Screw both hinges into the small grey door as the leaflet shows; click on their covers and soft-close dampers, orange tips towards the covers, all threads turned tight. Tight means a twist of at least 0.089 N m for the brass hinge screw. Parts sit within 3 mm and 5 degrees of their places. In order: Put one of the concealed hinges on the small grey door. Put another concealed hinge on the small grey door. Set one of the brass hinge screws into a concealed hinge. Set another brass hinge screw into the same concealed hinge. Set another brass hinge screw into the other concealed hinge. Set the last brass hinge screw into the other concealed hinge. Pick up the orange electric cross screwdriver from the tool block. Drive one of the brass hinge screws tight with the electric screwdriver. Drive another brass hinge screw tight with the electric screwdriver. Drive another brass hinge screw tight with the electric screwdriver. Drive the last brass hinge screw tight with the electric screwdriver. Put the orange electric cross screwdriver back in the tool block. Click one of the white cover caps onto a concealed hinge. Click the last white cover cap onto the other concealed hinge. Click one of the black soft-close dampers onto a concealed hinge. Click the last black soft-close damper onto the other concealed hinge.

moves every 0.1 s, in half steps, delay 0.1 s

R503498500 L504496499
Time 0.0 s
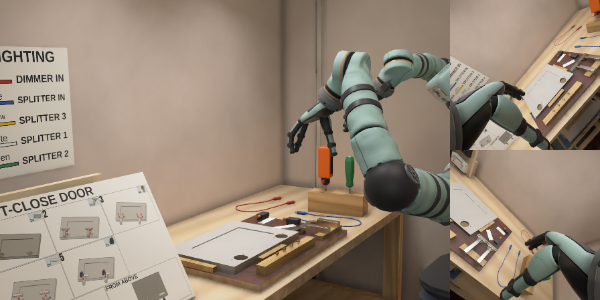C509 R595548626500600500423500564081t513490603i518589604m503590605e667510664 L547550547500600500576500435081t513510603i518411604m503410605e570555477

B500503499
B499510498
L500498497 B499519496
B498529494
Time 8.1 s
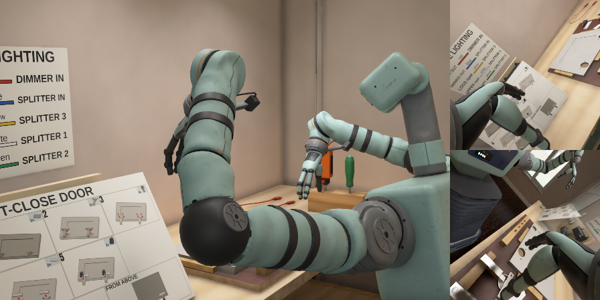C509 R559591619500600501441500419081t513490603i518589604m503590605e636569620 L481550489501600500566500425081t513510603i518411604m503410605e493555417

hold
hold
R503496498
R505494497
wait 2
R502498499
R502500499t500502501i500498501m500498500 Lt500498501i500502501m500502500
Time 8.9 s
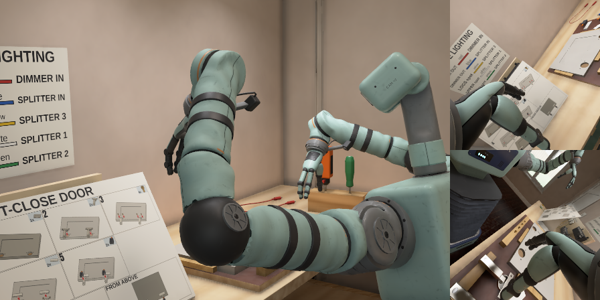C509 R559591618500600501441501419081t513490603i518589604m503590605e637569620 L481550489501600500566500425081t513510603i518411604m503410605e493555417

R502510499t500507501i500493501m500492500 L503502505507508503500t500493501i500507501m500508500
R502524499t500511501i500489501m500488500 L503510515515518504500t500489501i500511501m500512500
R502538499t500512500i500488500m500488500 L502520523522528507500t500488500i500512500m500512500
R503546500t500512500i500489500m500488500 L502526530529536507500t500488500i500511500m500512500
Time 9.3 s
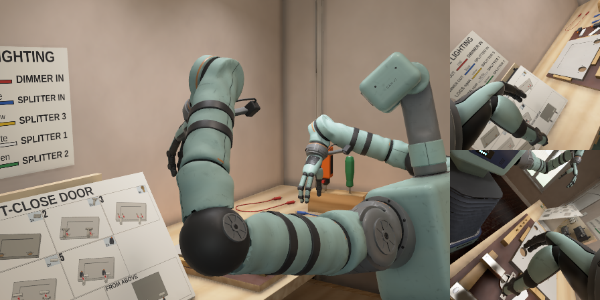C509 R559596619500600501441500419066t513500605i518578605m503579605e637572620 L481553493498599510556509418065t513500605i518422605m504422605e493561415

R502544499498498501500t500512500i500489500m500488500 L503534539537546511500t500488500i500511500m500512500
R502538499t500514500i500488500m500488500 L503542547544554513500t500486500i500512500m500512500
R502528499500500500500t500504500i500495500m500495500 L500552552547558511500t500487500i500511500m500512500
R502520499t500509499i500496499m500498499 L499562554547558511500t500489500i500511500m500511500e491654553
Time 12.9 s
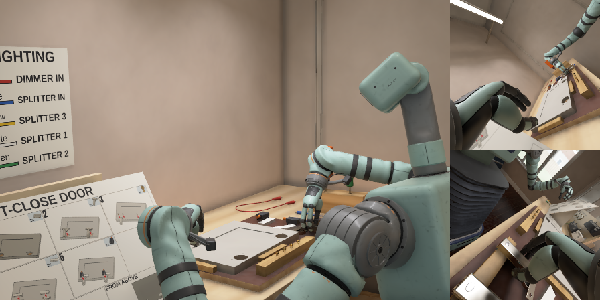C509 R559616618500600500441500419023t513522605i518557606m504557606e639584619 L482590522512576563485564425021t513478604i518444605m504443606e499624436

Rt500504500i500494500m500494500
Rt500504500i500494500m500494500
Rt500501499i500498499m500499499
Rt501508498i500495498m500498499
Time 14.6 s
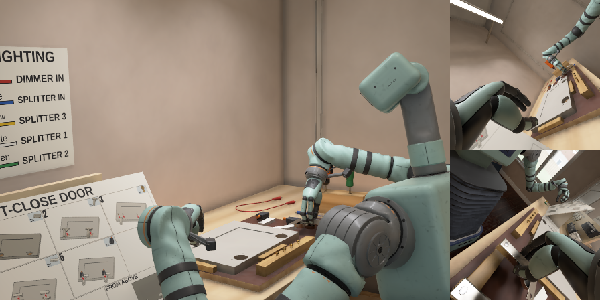C509 R558607617500600500441500419013t513525604i518551605m504551605e638578620 L482590522512576563485564425021t513478604i518444605m504443606e499624436

R445476421498500497500
R434490409498500497500
R431496404
R432498403497500500500
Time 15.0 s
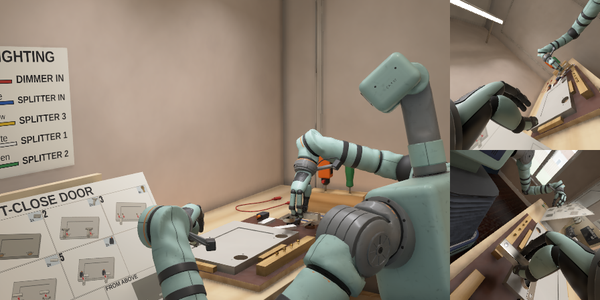C509 R545602600502600499441501419013t512525604i518551605m504551605e624577619 L481590522512576563485564425021t513478604i518444605m504443606e499624436

R434496402497500500500
R435496404497500500500
R435496407497500500500
R439498413497500500500
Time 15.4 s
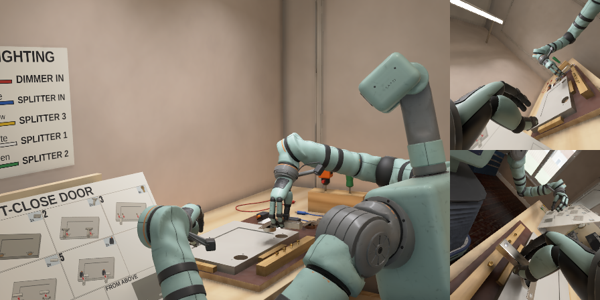C509 R530602579504600497441500419013t512525604i518551605m504551605e606577614 L481590522512576563485564425021t513478604i518444605m504443606e499624436

R445498421497500500500
R452498431
R459502441498500501500
R471510455
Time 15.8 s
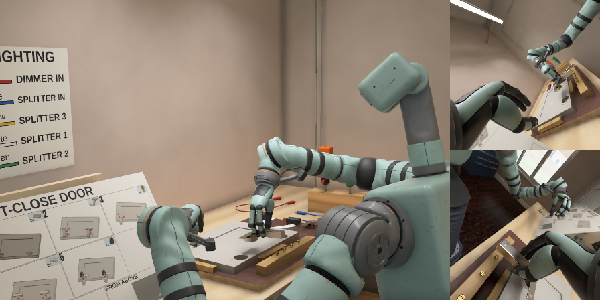C509 R519603564506600496441500419013t512525604i518551605m504551605e595576608 L481590521512576563485564425021t513478604i518444605m504443606e499624436

R480520468
R490522482
R498520494
R503512500500500500500
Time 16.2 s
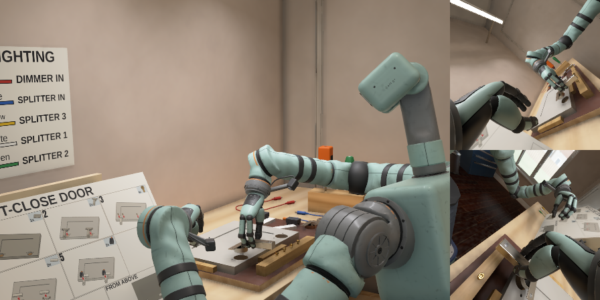C509 R513607556506600496441500419013t512525604i518551605m504551605e589579603 L481590521512576563485565425021t513478604i518444605m504443606e499624436

hold
hold
Rt503517494
hold
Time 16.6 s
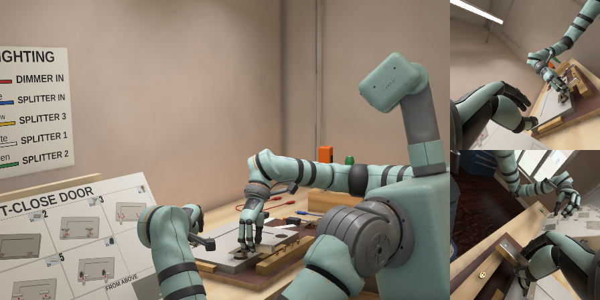C509 R513609557506600496441500419013t512525604i518551605m504551605e589580603 L481590521512576563485565425021t513478604i518444605m504443606e499624436

R503500498500504500500
R502504496500506500500
R503504498
R503502500
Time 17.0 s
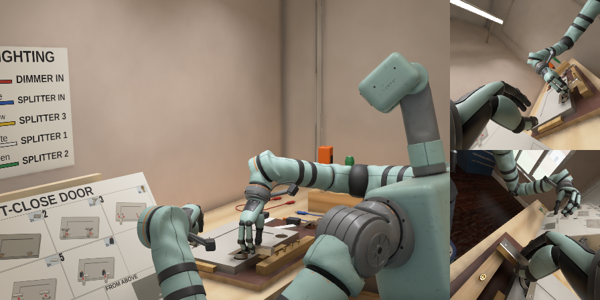C509 R513610556506600496439500420013t513526604i518551606m504551605e590580603 L481590522512576563485565425021t513478604i518444605m504443606e499624436

R503500500
R502500499
R500498500
R501498502
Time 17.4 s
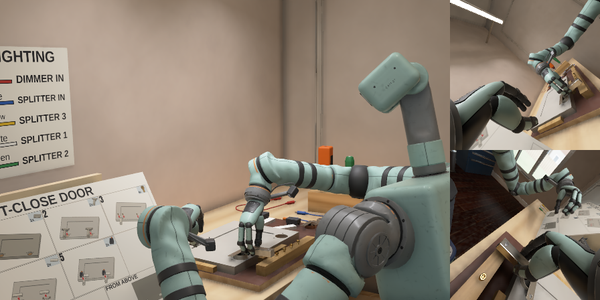C509 R513610556506600496439500420013t513526604i518551606m504551605e590581603 L481590522512576563485565425021t513478604i518444605m504443606e499624436

R503500500501500502500
R504502499503500505500
R504504499505500507500
R504506499503500505500
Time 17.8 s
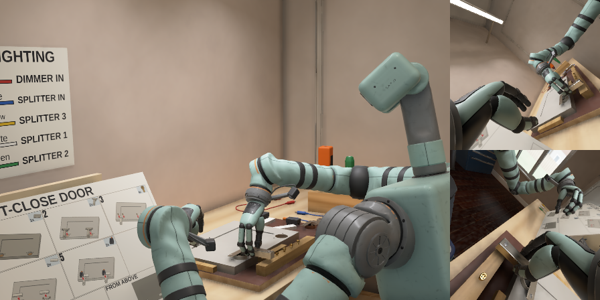C509 R513611556503600498439500420013t513526604i518551606m504552605e590582604 L481590521512576563485565425021t513478604i518444605m504443606e499624436

R504506499503500505500
R504506499
R504504499501500502500
R503502500
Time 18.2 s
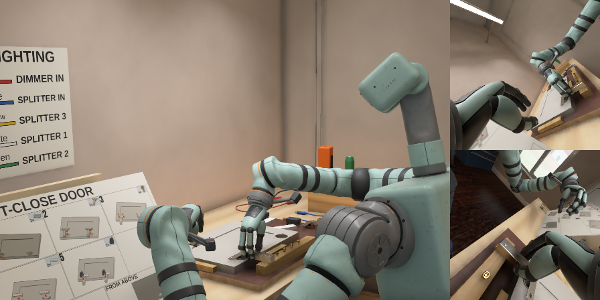C509 R513613556501600499440500420013t513526604i518551606m504552605e591583604 L481590521512576563485565425021t513478604i518444605m504443606e499624436

Rt501517495m500495499
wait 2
Rt500509498i500494498m500497499
Rt500500499i500499500m500500499
Rt500499500i500501500m500501500
Rt500499500i500502500m500502500
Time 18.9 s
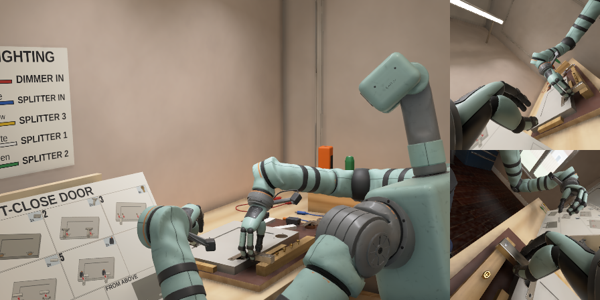C509 R513613556501600499440500420016t513524604i518552606m504552605e591583604 L481590521512576563485565425021t513478604i518444605m504443606e499624436

Rt500498500i500502500m500502500
Rt500498500i500503500m500503500
Rt500492500i500509500m500508500
Rt500493500m500508500
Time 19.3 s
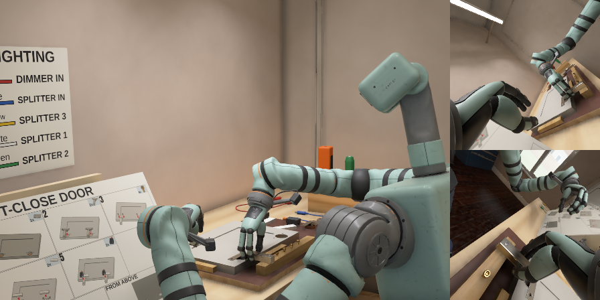C509 R513614556501600499439500420020t513522605i518555606m504555606e591583604 L481590522512576563485565425021t513478604i518444605m504443606e499624436

Rt500495500
hold
hold
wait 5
R503480500t500502500i500498500m500498500 L511494516498498501500
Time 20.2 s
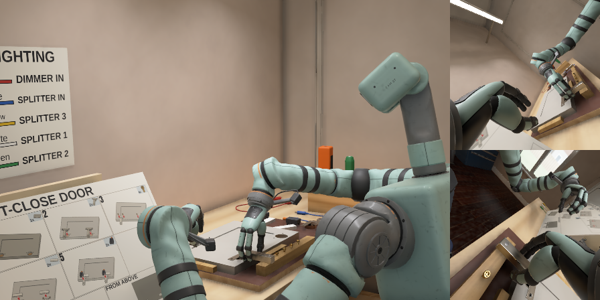C509 R513614556501600499440500420034t513516605i518562606m504562606e591583604 L481590521512576563485565425021t513478604i518444605m504443606e499624436

R505462504 L521490537498494501500
R519454521 L530488560498490501500
R533456540 L538486576497486500500e476498553
R550470565 L545486588497486500500e472496568
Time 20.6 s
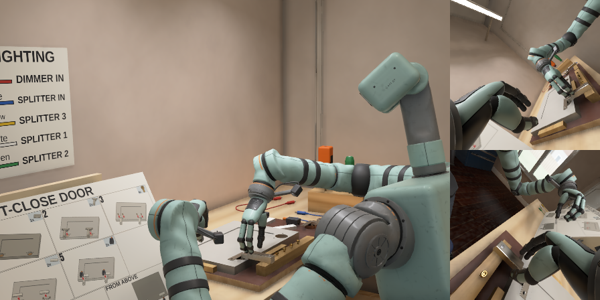C509 R516606559501600499439500420030t513518605i518560606m504560606e595578607 L486589531509578563489563423022t513478604i518444605m504443606e495623443

R563488583 L545490593498486501500e473496577
R569496591500498500500 L544498587498488501500e483502577
R570498593 L540504575500490500500e496508571
R570496593 L531512559501494502500e507514559
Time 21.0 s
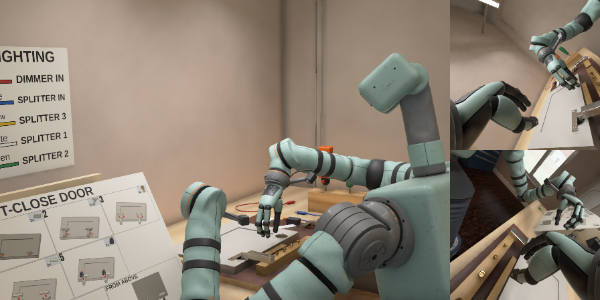C509 R529604578500600499440499420030t513518605i518560606m504560606e611579615 L495588551503579561497561421022t513478604i518444605m504443606e491622459

R571496592 L524518544501496502500e515520546
R571498592 L517518532500498500500e516518533
R570498593502498499500 L512514521
R570498593 L507508510
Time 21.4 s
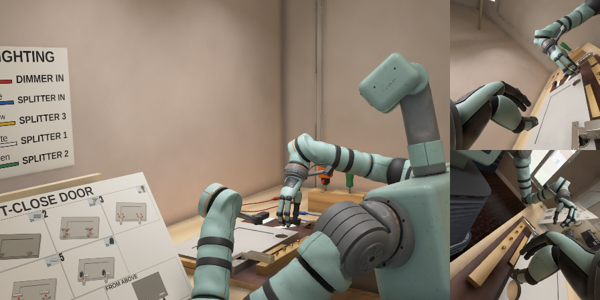C509 R542604595500600499440499420030t513518605i518560606m504560606e624579619 L499592559501579561498561421022t513478604i518444605m504443606e493625465

R568500589 L504500502
R561498584
R556498576
R551498567
